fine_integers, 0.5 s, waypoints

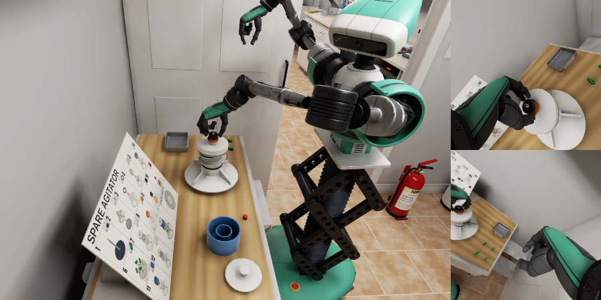R 363 -290 465, 0 0 -100, 100 0 0, 7, tips 15 31 124, 15 62 125, 6 44 75, -10 40 66, -21 39 59. L 509 19 217, 1 1 -100, -96 29 0, 34, tips 15 -22 124, 24 -71 126, 6 -71 125, -10 -40 66, -22 -39 59. Base. Camera 570 923 751, -10 -83 -56, -99 8 6
36334,-29037,46462,-22209,-22219,2,738,1516,3062,12409,1529,6247,12509,605,4353,7459,-1005,4000,6630,-2104,3885,5940,50923,1930,21692,-18635,25103,97,3444,1486,-2178,12424,2392,-7140,12559,615,-7103,12488,-977,-3995,6566,-2158,-3936,5904,0,0,0

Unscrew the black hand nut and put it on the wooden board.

36391,-29084,46447,-22213,-22215,9,762,1518,3053,12411,1531,6312,12517,597,4335,7469,-1016,4046,6615,-2111,3932,5883,51095,2071,21486,-6059,30704,72,3478,1436,-2130,12424,2392,-7174,12557,616,-7095,12492,-986,-3975,6610,-2083,-3946,5923,-2,-1,0
